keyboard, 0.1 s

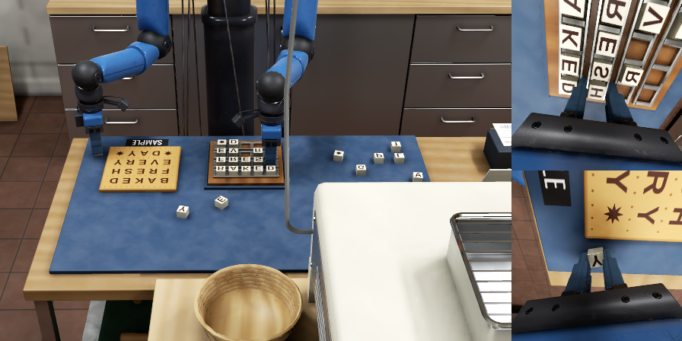R -432 1167 1732, 0 100 0, 24 0 -97, 23. L 45 1155 1656, -1 100 0, -1 0 100, 32. Base. Camera 1203, 0 58 81, 100 -1 0

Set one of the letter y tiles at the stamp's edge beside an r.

R> r2 x23 L> r1 z6
